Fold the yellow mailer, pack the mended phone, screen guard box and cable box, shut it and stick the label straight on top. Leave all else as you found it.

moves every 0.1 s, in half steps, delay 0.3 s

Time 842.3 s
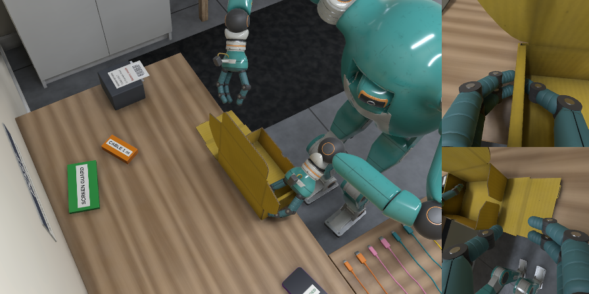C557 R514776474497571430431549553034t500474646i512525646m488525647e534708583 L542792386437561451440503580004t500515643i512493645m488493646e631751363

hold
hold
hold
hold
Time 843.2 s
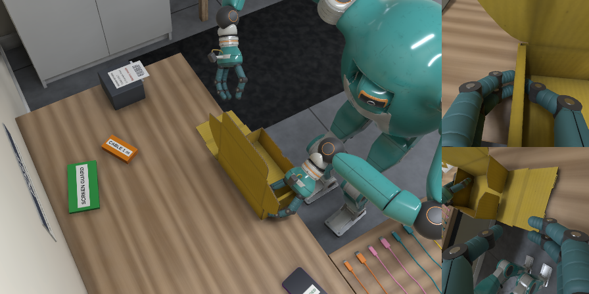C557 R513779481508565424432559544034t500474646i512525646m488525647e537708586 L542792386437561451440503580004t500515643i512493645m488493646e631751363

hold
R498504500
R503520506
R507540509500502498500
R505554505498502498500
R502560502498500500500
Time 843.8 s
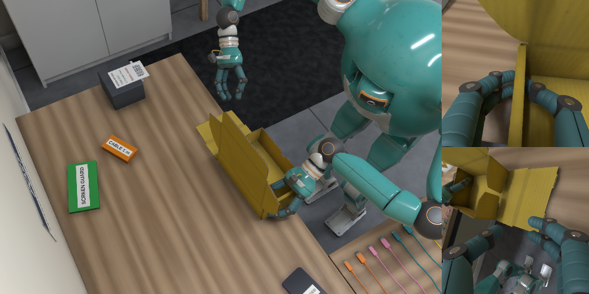C557 R513779481508565424432559544034t500474646i512525646m488525647e537708586 L542792386437561451440503580004t500515643i512493645m488493646e631751363

R500562498498498500500
R501560496496498501500
R510548486
R516532475
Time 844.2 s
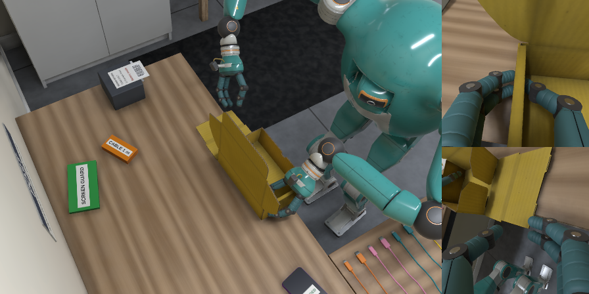C557 R515791482508564424432560543034t500474646i512525646m488525647e534710584 L542792386437561451440503580004t500515643i512494645m488493646e631751363

R523516464e477508469
R524502460
R517480469
R510464484502500500500
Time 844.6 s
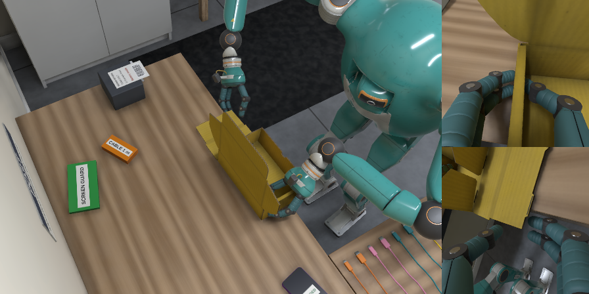C557 R517800478508563423432560542034t500474646i512525646m488525647e528715579 L542792386437561451440503580004t500515643i512494645m488493646e631751363

R500452490
R497448490504502499500e512466502
R494446487i500499500e513470506
R495442481504502499500e510476502
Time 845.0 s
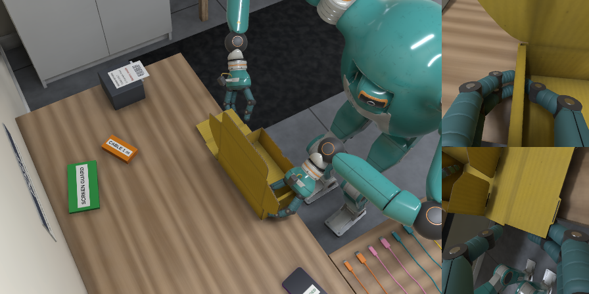C557 R521795473508563423432560542035t500474646i512526646m488525647e526712575 L542792386437561451440503580004t500515643i512494645m488493646e631751363

R502442473e508478499
R507444467502502500500i500498500e501486494
R512448460504500497500e494486485
R516454457505500493500i500497500e488484474
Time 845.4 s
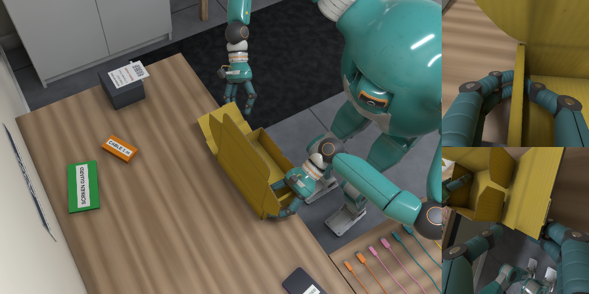C557 R521782469507565424433559544035t500474646i512526647m488525647e529705575 L542792386437561451440503580004t500515643i512493645m488493646e631751363

R519458453503500491500e485486468
R521464450502498490500e482488464
R524474446502496486500e477494455
R530488445499496482500
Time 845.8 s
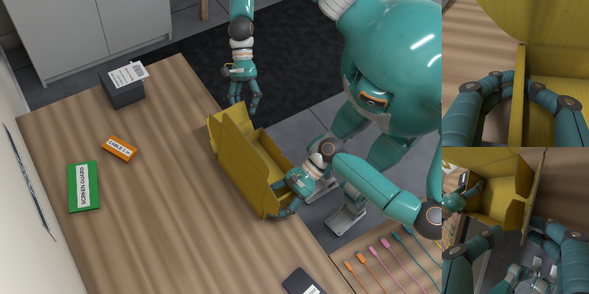C557 R523773462508567426434559546035t500474646i512526647m488525647e528702572 L542792386437561451440503580004t500515643i512493645m488493646e631751363

R529496449491494483500i500497499
R527500453482490487500
R528502457476490488500i500499500
R524504456474492490500i500502500
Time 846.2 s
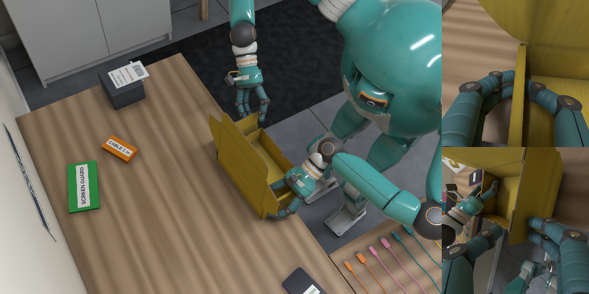C557 R530767450518565427440567545034t500474646i512524647m488525647e523700563 L542792386438561451440503580004t500515643i512494645m488493646e631751363

R499512468482494501500m500497500
R470520486490500514500
R455524497495504519500
R453528499499506520500m500504501
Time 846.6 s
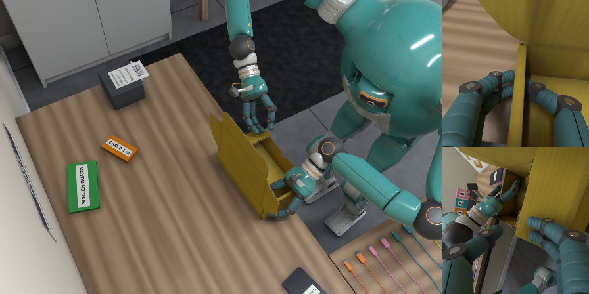C557 R535767441528551419443577529033t500474646i512524646m488525646e518708558 L542792386437561451441503580004t500515643i512494645m488493646e631751363

R453528497505510521500m500506501
R455528497509512521500m500508502
R469524497510510515500m500511503
R480520499512510510500m500515504
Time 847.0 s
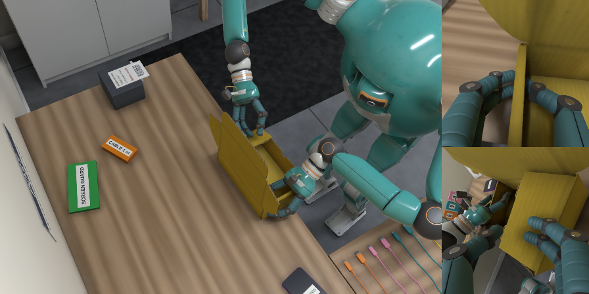C557 R526771440518553417434569529031t500474646i512525646m488518645e517711557 L542792386437561451440503580004t500515643i512494645m488493646e631751363

R484518498512510510500m500519505
R486518498511508508500m500522506e514444445
R484518498509508509500m500525507e511460454
R482518499507510509500m500528507e510472460
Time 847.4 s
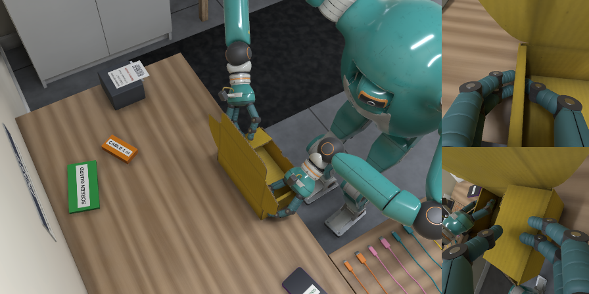C557 R521774439506560420429559538028t500474646i512525646m488513642e518698548 L542792386438561451440503580005t500515643i512494645m488493646e631751363

R484522498509510509500m500531507e505484469 L500518502
R485524496512510510500m500534507e503490467
R485526494514512514500m500537507e504488459
R487530494514514514500m500540507e505488453 L499518504t500490496i500510496m500512495
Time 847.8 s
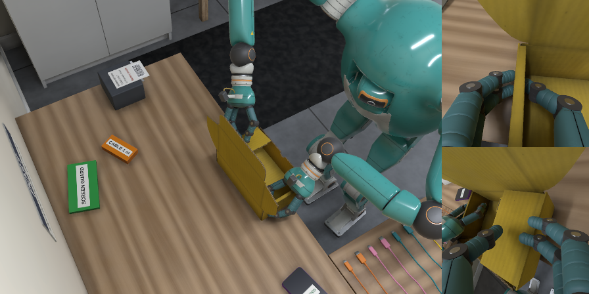C557 R519775438499564423428553545028t500474646i512525646m488512642e522687538 L542793386438562451440503580005t500515643i512494645m488493646e631751363

R485534492515514516500m500544507e506492444 L499520504
R482536491517516518500m500548508e507494438
R484542488519522521500m500550507e512496419
R486546488519522521500m500552507e511504415
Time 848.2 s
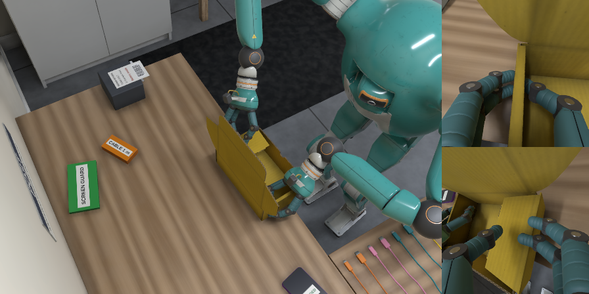C557 R518776438487570429428543555027t500474646i512525646m488510641e524682530 L542793386439562451439504579005t500515643i512493645m488493646e630751364

R487546492514514512500m500554507e500518445
Rm500554507e484528478
Rm500553506
R494506499500500498500m500554505 L493504497500500500500
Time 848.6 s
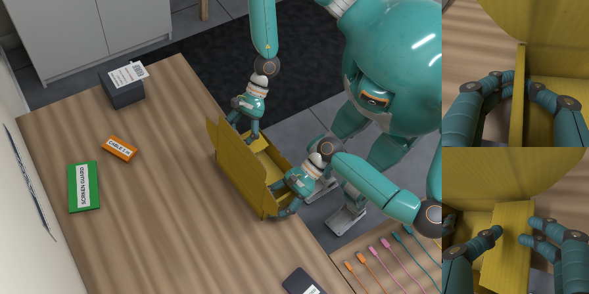C557 R517777435465574443432522570027t500474646i512525646m488511640e530676516 L542793386439562451439503579005t500515643i512493646m488493646e630751364

hold
Rm500548502
Rm500541501 Lt500487495i500507497m500508497
Rm500539501
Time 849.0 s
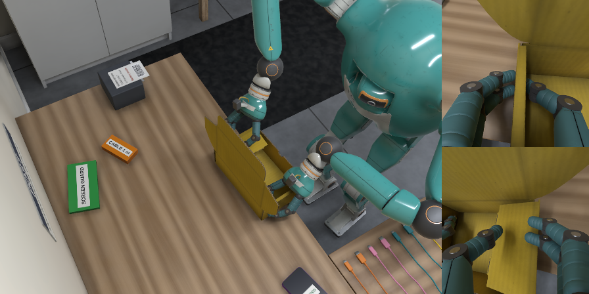C557 R517775433465575444432521570035t500474646i512525646m488526645e533674513 L542792386441565452439503579004t500516644i512495645m488495645e630750364

R486522512504504499500m500538501e492512499 L499508496
R482522517510506500500m500537501e499504492 L499512496
R481522519516508500500m500536502e504500485 L499514496
R484522517516510500500m500531502e502504484 L497518496
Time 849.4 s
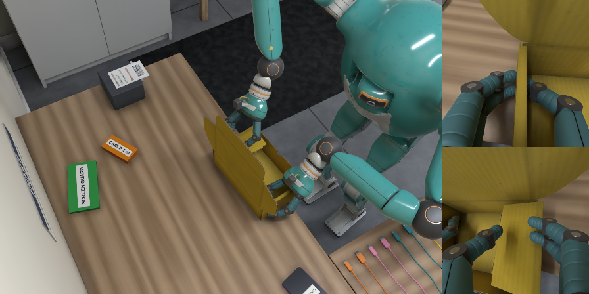C557 R517775433464574443432521570035t500474646i512525646m488527645e533673513 L542793386439563451439503580005t500517644i512495645m488495646e630751364

R491512505510506500500m500498501e500504490 L499520496
Rm500472501e502500498 Lt500488496i500509496m500510495
Ri500500501m500467500
Rm500473498
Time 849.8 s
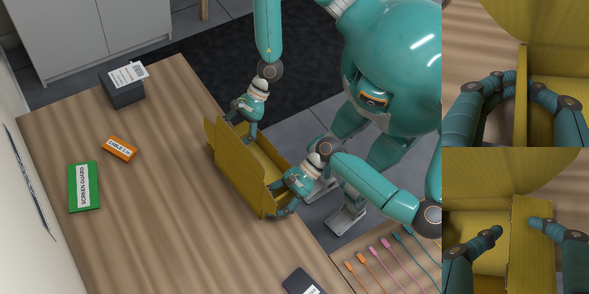C557 R515777437461579453436513575052t500474646i512525646m488560647e534672510 L541793386439563451439503580004t500516644i512495645m488495646e630751364

Rm500474497
Rm500474496
Rm500474495
Rt500510497i500492497m500490497
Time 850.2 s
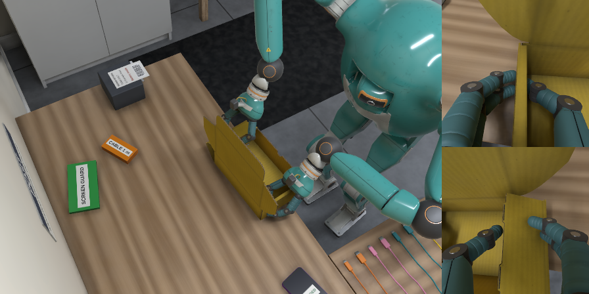C557 R514777438459580455436510576043t500474646i512525647m488542648e535672510 L542793386439563451440503580004t500516644i512495645m488495646e630751364

R503510495t500521493i500485495m500486497
Rt500527489i500480493m500481495
Rt500517493i500488496m500482497
Rt500509497i500491498m500485498
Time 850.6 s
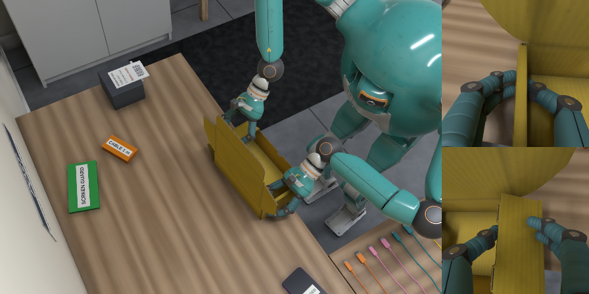C557 R514776438459580456436510576036t500476645i512521646m488537647e536671509 L542793386439563452440503580004t500516644i512495645m488495645e630751364

Rt500503499i500493498m500489498
Rt500501501i500495500m500491499
Rt500499501i500496500m500493499
R506500497t500498501i500498500m500494499e492504513 L499520496
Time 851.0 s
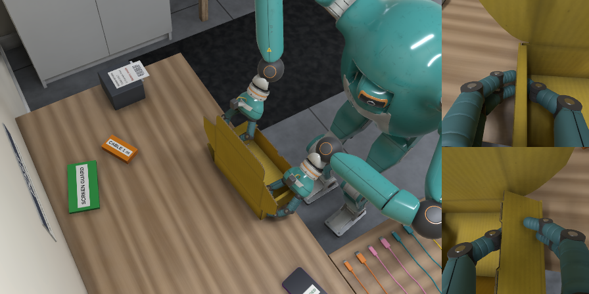C557 R513776438458580456437509577024t500487641i512519644m488537646e536671509 L542793386439563452440503580004t500516644i512495645m488495645e630751364

R504480499497496490500t500498500i500499500m500495499e495494533 L499522496
R503462510493492481500t500498501m500496500e483496575 L499524496
R502458524486486472500t500497501i500501501m500500501e468510618
R501472522484486476500t500492502i500506502m500491501e473518599
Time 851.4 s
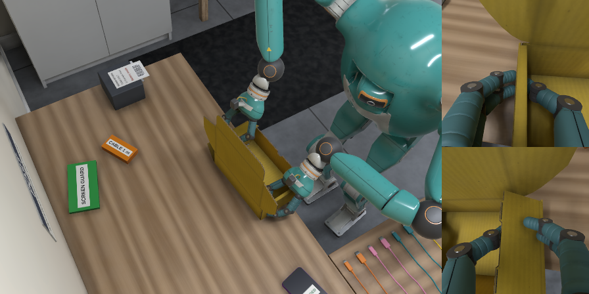C557 R514776438460580455436510576028t500483643i512519645m488537646e536671510 L542793386439563452440503580004t500516644i512495645m488495645e630751364

R499490508e489512544
Re497504509
Ri500502500
hold
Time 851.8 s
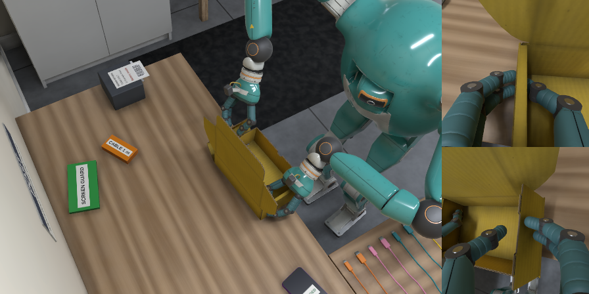C557 R515768442476580445433527569031t500478645i512522646m488531647e531672529 L541793386439563452439503580004t500516644i512495645m488495645e630751364

R498502498m500498500 L498502498500500500500
Rm500499500
hold
hold
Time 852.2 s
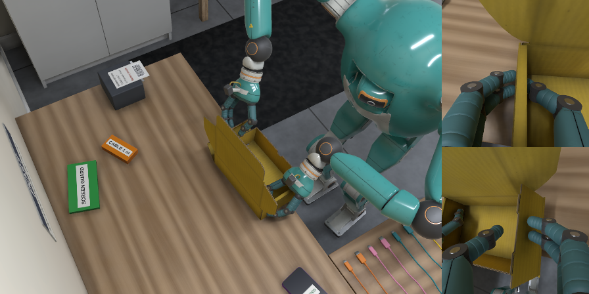C557 R515768442477581446433527569033t500475645i512525647m488525647e531673530 L542793386439563452440503580004t500516644i512495645m488495645e630751364

hold
R506494497498498498500 L502514502
R508492497 L505522503
L505522503500498498500
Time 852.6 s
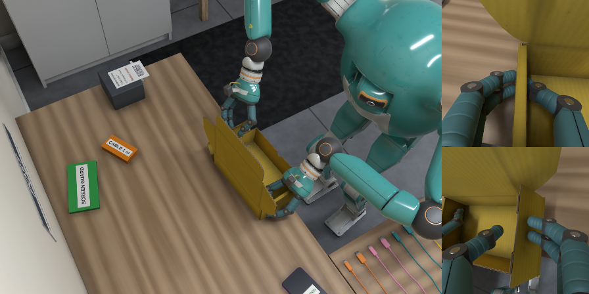C557 R515768441476581446433527569033t500475645i512525647m488525647e531673530 L541793386439563452440502580004t500516644i512495645m488494646e630751363

hold
L504522501498500498500
hold
hold
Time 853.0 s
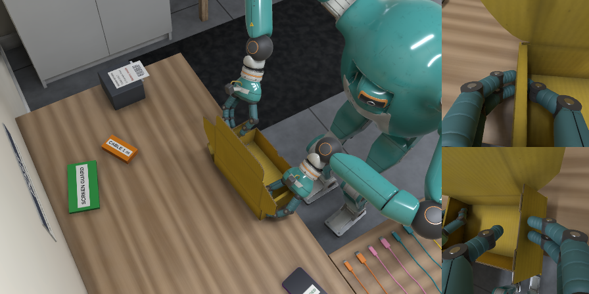C557 R516767441477580445432528568033t500475645i512525647m488525647e531672531 L541793386439563452439502579004t500516644i512495645m488494646e630751364

hold
R498490498497510494500
R498476498494520487500e503498518
R500468498493526481500e497506531
R500466500493528479500e489516536
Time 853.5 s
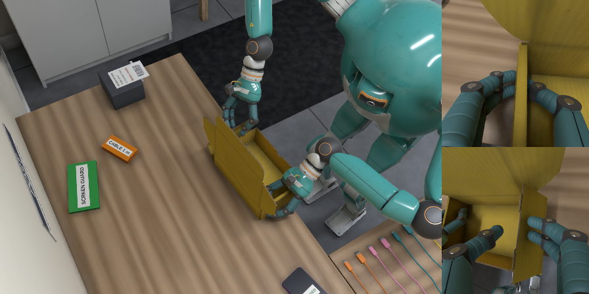C557 R516767441477580445432528568033t500475645i512525647m488525647e531672530 L541793386439563452439502580004t500516644i512495645m488494646e630751364

R498468500493526481500e487520534
R498476498494522487500e488518524
R498488498497512492500e492514511
hold
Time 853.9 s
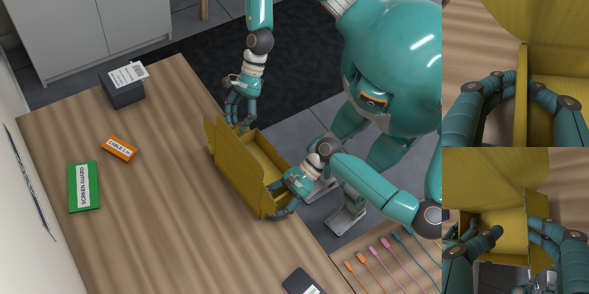C557 R516760441478580445450539577033t500475645i512525647m488525647e531674536 L541793386439563452439502579004t500516644i512495645m488494646e630751364

hold
hold
hold
L504522499 B499498501
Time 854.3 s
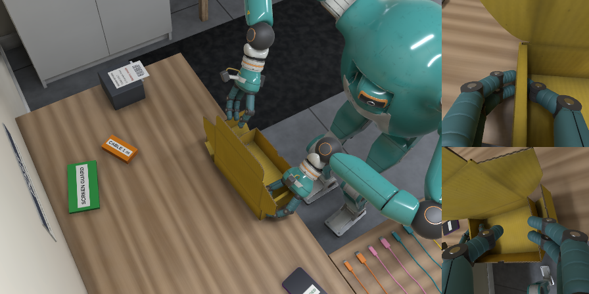C557 R516757441478580445461545580033t500475645i512525647m488525647e529676540 L541793386439563452439502579004t500516644i512495645m488494646e630751364

L503522495 B499496503
L503522493498502498500 B498493504
L503522491 B497491505
L502522490498502500500 B497490506
L502522488500502500500 B497488507
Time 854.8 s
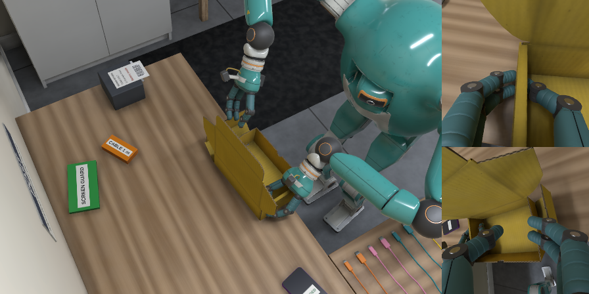C557 R516757442478580444460545580033t500475645i512525647m488525647e529676540 L541793386439563452439502579004t500516644i512495645m488494646e631751364

L502522486500502498500 B496487508
L500522484498504498500 B495486508
L500522484 B495485509
L502522484498502500500 B496485509
